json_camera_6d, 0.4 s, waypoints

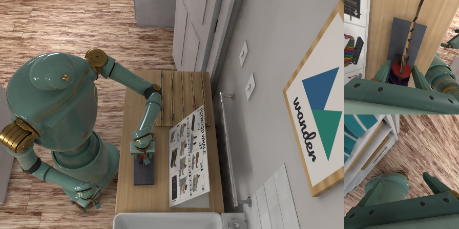R -433 470 1559, -5 53 84, -52 71 -48, 110. L -140 205 1411, -5 53 85, -100 2 -7, 56. Base. Camera 2200, 5 -53 -85
{"right": {"position": [-0.433, 0.470, 1.559], "rotation": [0.855, 0.461, -0.237, -0.516, 0.709, -0.481], "gripper": 0.110}, "left": {"position": [-0.140, 0.205, 1.411], "rotation": [0.056, 0.848, -0.528, -0.997, 0.020, -0.074], "gripper": 0.056}, "base": [0.000, 0.000, 0.000]}

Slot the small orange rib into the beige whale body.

{"right": {"position": [-0.433, 0.470, 1.559], "rotation": [0.855, 0.461, -0.237, -0.516, 0.709, -0.481], "gripper": 0.110}, "left": {"position": [-0.135, 0.171, 1.369], "rotation": [0.071, 0.851, -0.520, -0.996, 0.031, -0.086], "gripper": 0.056}, "base": [0.000, 0.000, 0.000]}
